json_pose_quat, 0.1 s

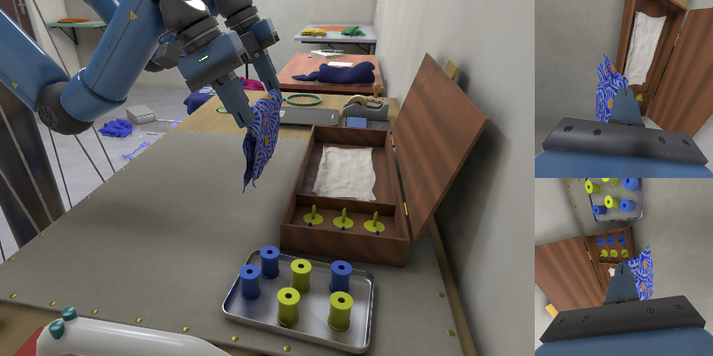R 674 -254 217, 48 0 -88, -88 0 -48, 2. L 677 -48 217, 43 0 -90, 90 0 43, 2. Base. Camera 833 -790 411, -19 85 -48, 98 22 -1
{"right": {"position": [0.674, -0.254, 0.217], "rotation": [0.174, -0.687, 0.684, -0.172], "gripper": 0.002}, "left": {"position": [0.677, -0.048, 0.217], "rotation": [0.158, 0.690, 0.689, 0.156], "gripper": 0.002}, "base": [0.000, 0.000, 0.000]}

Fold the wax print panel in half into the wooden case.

{"right": {"position": [0.703, -0.208, 0.217], "rotation": [0.182, -0.685, 0.682, -0.182], "gripper": 0.000}, "left": {"position": [0.706, -0.002, 0.216], "rotation": [0.172, 0.685, 0.687, 0.170], "gripper": 0.000}}
